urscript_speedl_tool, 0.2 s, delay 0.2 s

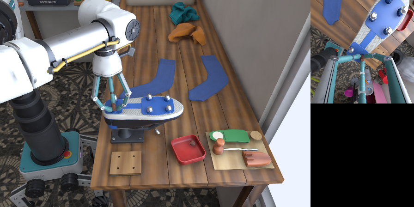R -125 539 541, 0 100 0, 19 0 -98, 12, tips 0 -12 198, 11 5 199, -10 6 198. Base. Camera 710, 1 70 72, 100 -1 0

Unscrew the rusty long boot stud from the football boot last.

speedl(in_tool([0.002, 0.001, 0.000, 0.00, 0.00, -2.04]), a=5)
rq_move(241)
set_thumb([0.000, 0.000, 0.000])
set_index([0.000, 0.000, 0.000])
set_middle([0.000, 0.000, 0.000])
set_base([0.000, 0.000, 0.00])
